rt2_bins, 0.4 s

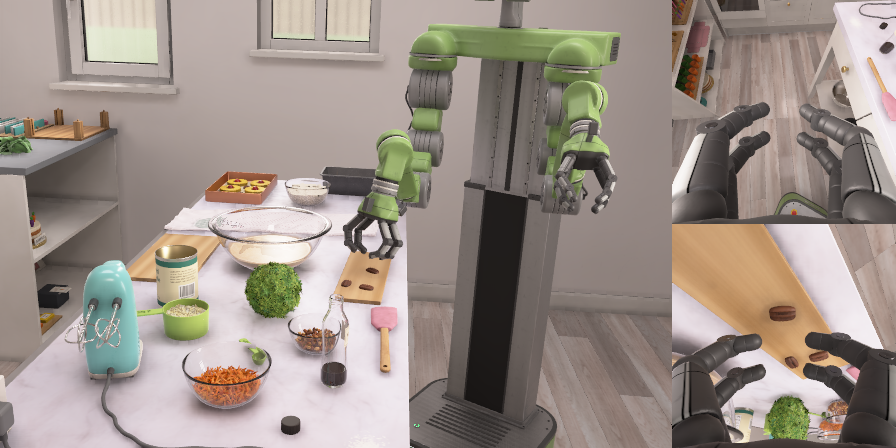R 594 -48 963, 30 -5 -95, 14 99 0, 40, tips 18 -28 131, 18 28 131, -18 28 131, -18 -28 130. L 475 386 1155, 64 30 -71, 43 -90 0, 31, tips 18 24 147, 18 -23 147, -18 -24 147, -18 23 147. Base. Camera 1854 785 1519, -77 -56 -30, -60 80 3

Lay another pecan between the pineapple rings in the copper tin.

0 128 127 101 128 128 128 173 128 128 128 128 128 128 128 128 128 128 128 128 128 128 128 128 128 128 193 128 128 128 128 128 128 128 128 128 128 128 128 128 128 128
